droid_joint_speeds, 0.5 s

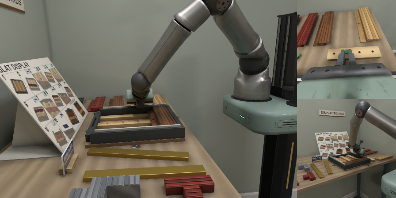R joints -39 52 -38 107 -33 44 -52, 529 -91 888, 0 -79 -61, -100 0 0, 11. Torso joints 526. Base. Camera 598 884 1150, -11 -97 -23, -99 12 -3

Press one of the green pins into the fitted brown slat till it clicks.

[0.11, -0.09, 0.08, -0.02, 0.09, 0.00, -0.08, 0.91, 0.000, 0.000, 0.000, 0.000]
